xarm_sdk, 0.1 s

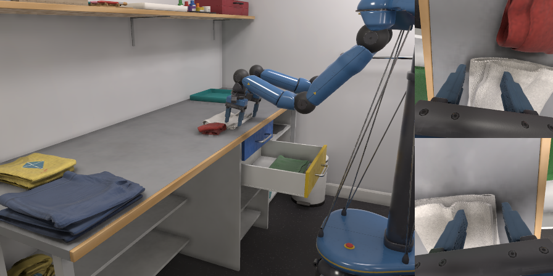R 667 -13 835, 18 0 -98, -98 -1 -18, 58. L 665 194 835, 18 0 -98, 98 1 18, 58. Base. Camera -25 1768 1273, 45 -85 -29, -89 -46 -2
right.set_servo_cartesian([666.6, -13.0, 835.4, -169.7, 0.0, -89.5])
right.set_gripper_position(523)
left.set_servo_cartesian([664.9, 194.2, 835.2, 169.8, 0.2, 90.3])
left.set_gripper_position(520)
base.move(0.0, 0.0, 0.0)

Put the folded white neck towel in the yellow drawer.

right.set_servo_cartesian([666.9, -13.0, 832.0, -169.7, 0.0, -89.5])
left.set_servo_cartesian([665.2, 194.2, 831.8, 169.8, 0.2, 90.3])
base.move(0.1, 0.1, 0.0)
